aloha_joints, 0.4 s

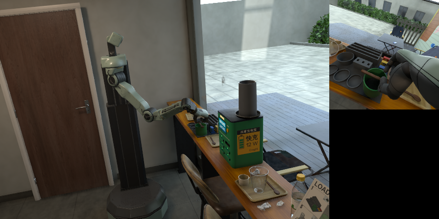R joints -48 40 75 40 -93 -26, 392 592 113, -35 4 -93, -1 100 5, 7, tips 22 38 129, 24 75 131, 8 52 90, -13 48 80. Torso joints 672. Base. Camera 2286 30 881, -94 14 -31, 18 98 -11
[-0.839, 0.706, 1.311, 0.696, -1.626, -0.445, 0.06, 0.022, 0.038, 0.129, 0.024, 0.075, 0.131, 0.008, 0.052, 0.090, -0.013, 0.048, 0.080, 0.672, 0.000, 0.000, 0.000]

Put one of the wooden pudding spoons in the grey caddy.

[-0.838, 0.703, 1.305, 0.701, -1.620, -0.449, 0.06, 0.022, 0.038, 0.129, 0.024, 0.074, 0.131, 0.008, 0.053, 0.090, -0.013, 0.048, 0.081, 0.672, 0.000, 0.000, 0.000]
